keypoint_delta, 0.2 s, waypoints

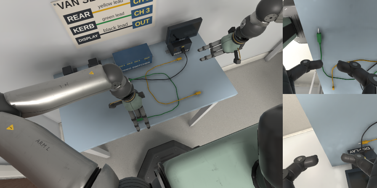R 362 672 508, -3 97 26, -99 0 -13, 41, tips 0 -30 128, 23 100 131, 0 28 131, -23 102 130. L -28 736 261, 24 97 2, -20 3 98, 24, tips 0 22 129, 23 -100 131, 0 -20 130, -23 -100 131. Base. Camera 824, -2 91 41, 100 3 0

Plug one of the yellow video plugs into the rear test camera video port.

R501500500t500500500i500503498m500500500r500499501 L555502518501499506505499498t500500499i500497497m500499500r500497497 B500500500
